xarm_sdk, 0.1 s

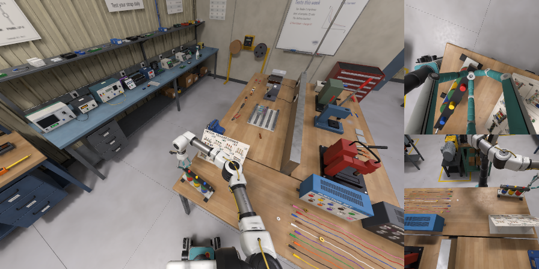R 607 128 182, 0 0 -100, 76 -65 0, 17, tips 0 -16 199, 13 6 199, -13 6 199. Base. Camera 59 -4 1136, 68 -1 -73, -2 -100 0
arm.set_servo_cartesian([607.1, 127.6, 181.5, 180.0, -0.2, 49.4])
arm.set_gripper_position(83)
arm.move_thumb(0.0, -15.6, 199.0)
arm.move_index(13.0, 6.1, 198.9)
arm.move_middle(-13.3, 6.2, 199.2)
base.move(0.0, 0.0, 0.0)

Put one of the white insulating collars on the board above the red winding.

arm.set_servo_cartesian([606.5, 127.7, 174.5, 179.9, -0.2, 49.4])
arm.set_gripper_position(10)
arm.move_thumb(0.0, -9.2, 197.0)
arm.move_index(7.0, 0.8, 196.9)
arm.move_middle(-6.9, 1.0, 197.0)
base.move(0.0, 0.1, 0.0)
